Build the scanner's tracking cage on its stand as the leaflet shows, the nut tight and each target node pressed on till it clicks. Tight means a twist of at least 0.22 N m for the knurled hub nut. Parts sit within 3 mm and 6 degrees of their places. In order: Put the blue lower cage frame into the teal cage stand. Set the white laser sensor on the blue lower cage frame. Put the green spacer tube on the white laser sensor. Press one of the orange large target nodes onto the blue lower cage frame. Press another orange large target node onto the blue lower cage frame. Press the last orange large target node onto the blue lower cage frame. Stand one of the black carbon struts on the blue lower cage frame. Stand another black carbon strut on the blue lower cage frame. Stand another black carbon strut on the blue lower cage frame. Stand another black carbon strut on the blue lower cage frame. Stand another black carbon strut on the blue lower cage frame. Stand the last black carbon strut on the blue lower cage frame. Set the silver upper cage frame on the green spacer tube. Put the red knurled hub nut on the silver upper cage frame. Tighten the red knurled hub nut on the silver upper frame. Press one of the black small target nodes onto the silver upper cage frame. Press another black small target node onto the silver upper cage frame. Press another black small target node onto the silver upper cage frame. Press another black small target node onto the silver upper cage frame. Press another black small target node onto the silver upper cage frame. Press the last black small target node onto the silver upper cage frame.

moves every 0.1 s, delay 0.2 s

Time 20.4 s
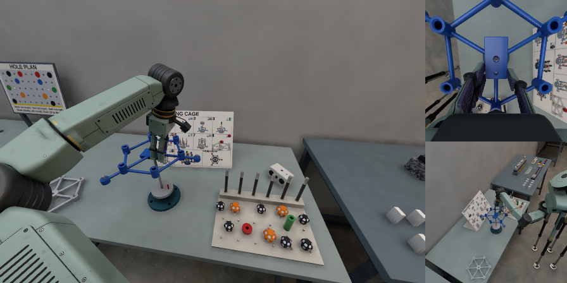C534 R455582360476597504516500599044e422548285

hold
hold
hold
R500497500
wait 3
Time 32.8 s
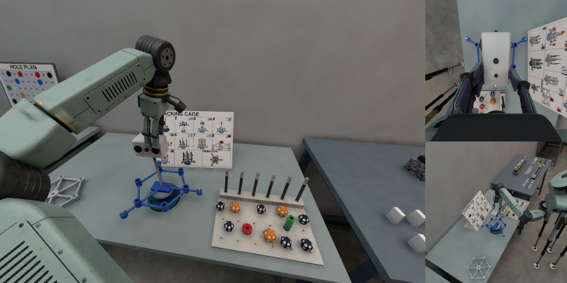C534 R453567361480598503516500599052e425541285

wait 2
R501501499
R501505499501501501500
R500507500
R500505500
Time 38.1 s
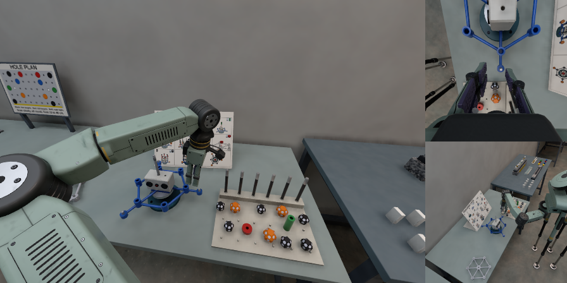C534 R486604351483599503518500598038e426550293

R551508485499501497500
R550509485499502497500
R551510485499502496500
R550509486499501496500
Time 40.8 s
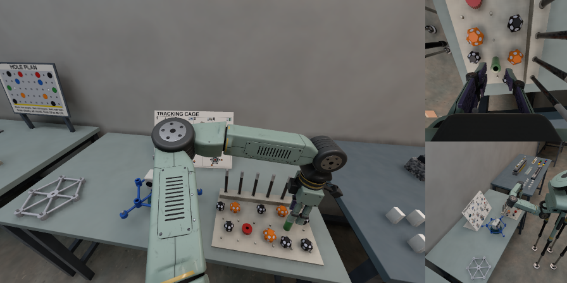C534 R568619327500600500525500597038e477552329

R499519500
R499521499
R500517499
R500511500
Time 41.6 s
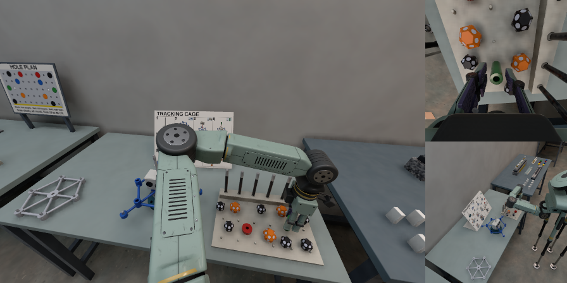C534 R567630327500600500524500597038e478557330

hold
hold
hold
hold
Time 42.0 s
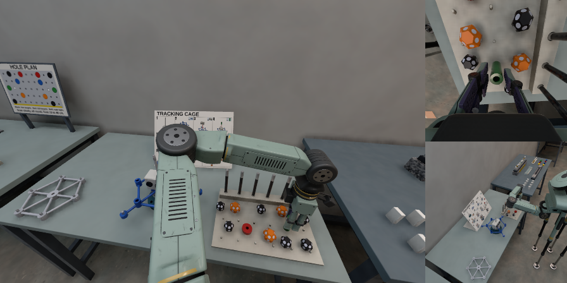C534 R567630327500600499524501597029e478557331

hold
hold
hold
hold
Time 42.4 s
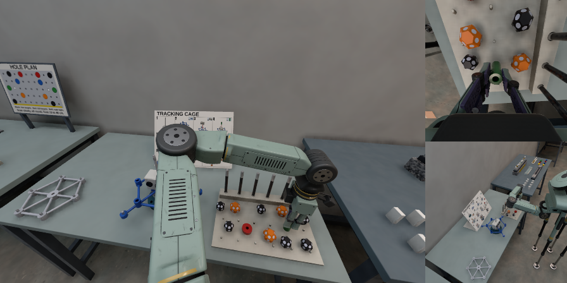C534 R567630327500600499524501597022e478557331

hold
R500493501
R498487501
R489481503
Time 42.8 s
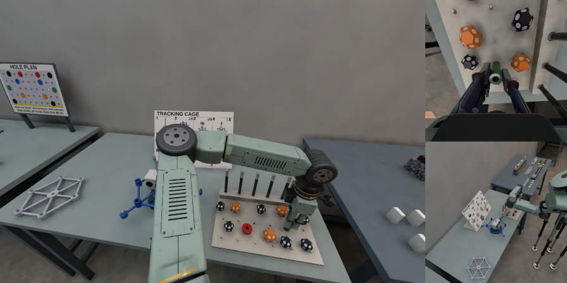C534 R567630327500600499524501597022e478557331

R477478506
R466475510
R458474512500499500500
R454475513
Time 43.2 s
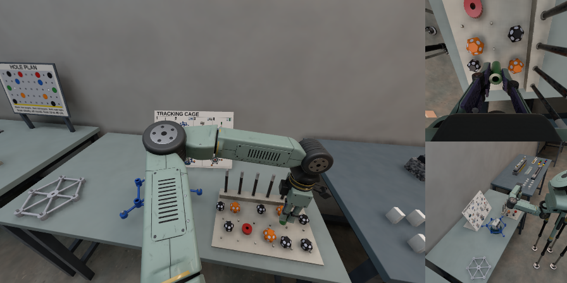C534 R560621329500600500524500597022e472553328

R453476514
R452477514500499501500
R452478514
R452478514500499501500
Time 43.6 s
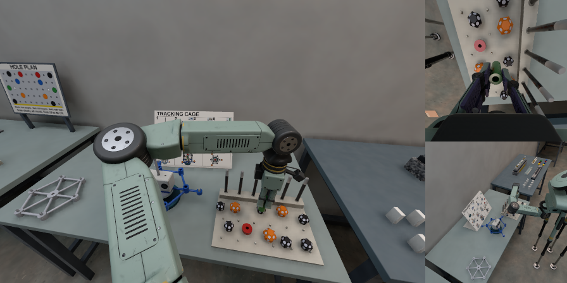C534 R541610335501600500523500597022e453550319

R452478514499498501500
R452479514
R452480514500499500500
R451479515
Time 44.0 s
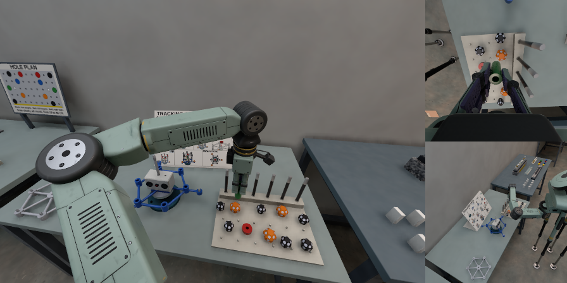C534 R520601341500600500521500598022e438550307

R452479515500499501500
R452479515
R451479515500498501500
R452480514
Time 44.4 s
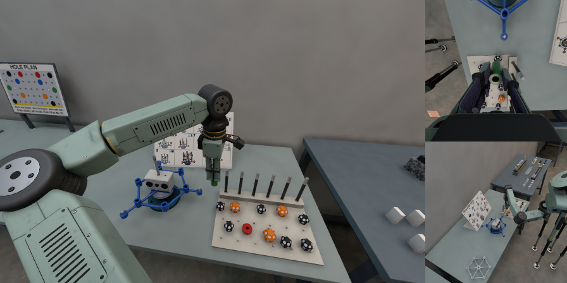C534 R498591347500600500520500598022e428551296

R451480514
R451480514500499501500e494492483
R451480515e497484482
R452480515500499501500e499487487
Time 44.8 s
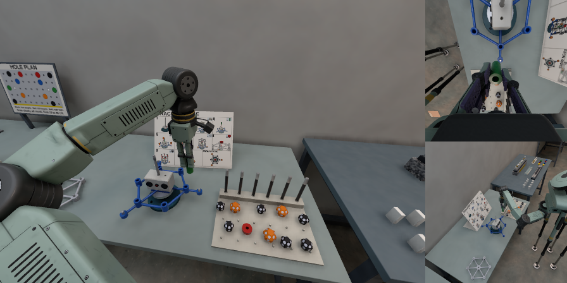C534 R477583353501600500518500598022e422551288

R453481514e500492493
R457483513501498500500e500496496
R464486511
R475491508
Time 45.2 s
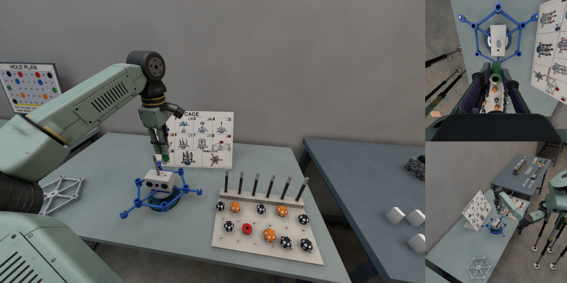C534 R456574359501600499517501599022e421546283

R485496505500500501500
R494499503
hold
R500500500
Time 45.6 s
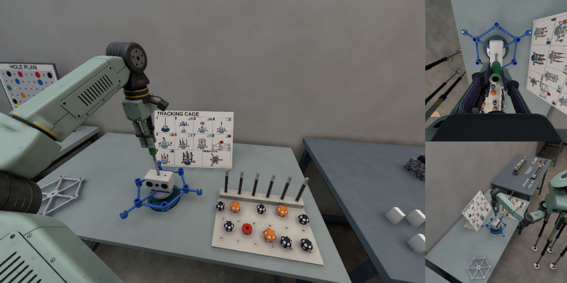C534 R446571361501600500515500599022e421545282

hold
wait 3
R501502500
R501504500
R500506500
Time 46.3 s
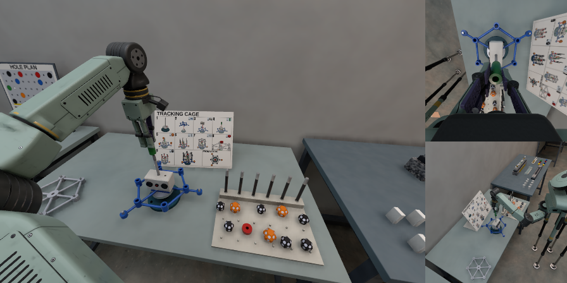C534 R446571362500600500515500599022e421545282

R500508500
R500511500
R500514500
R500521500
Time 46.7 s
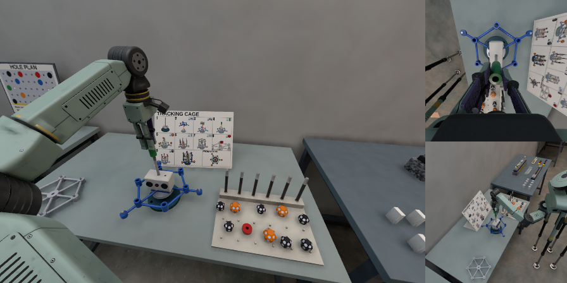C534 R447573362500600500515500599022e421547282

R500528500
R500533500
R501533500e494509494
R500528500e497499493
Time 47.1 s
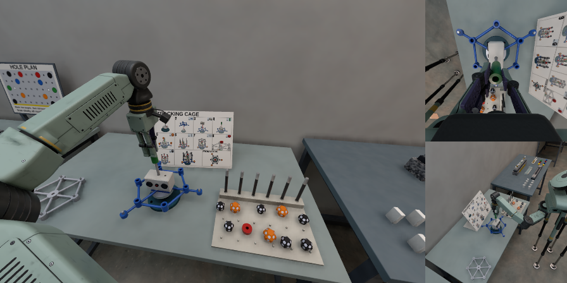C534 R447582362500600500515500599022e418551281

R500521500e498498494
R500514500e497504496
R500509500
R500504500
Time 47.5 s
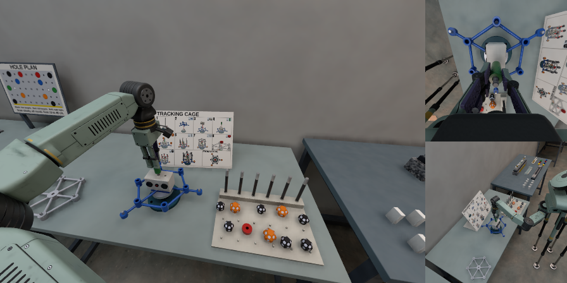C534 R447595362500600500515500599022e417553279

hold
hold
R500500500500500500516
hold
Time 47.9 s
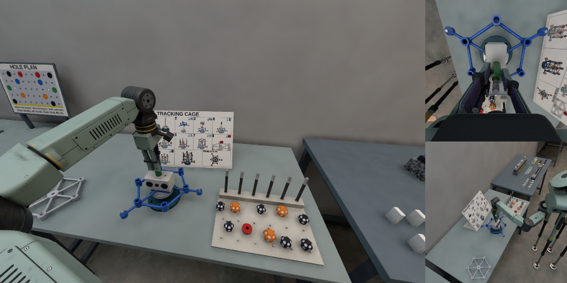C534 R447597362500600500515500599022e416554279

hold
hold
hold
hold
